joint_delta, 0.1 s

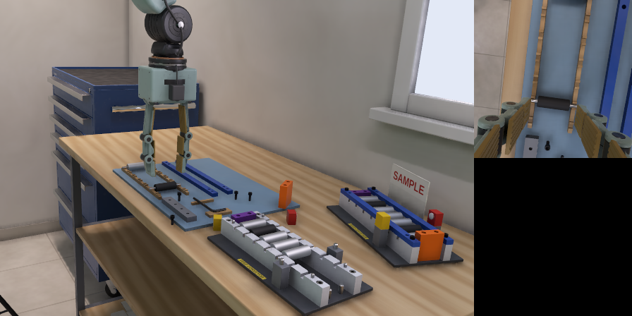R joints -5 60 85 -1 35 96, 920 75 80, 0 -1 -100, 100 -1 0, 69. Torso joints 264. Base. Camera 421 -951 429, 55 79 -27, 83 -56 6

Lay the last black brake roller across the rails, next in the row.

R501505499515495487500 B500500500
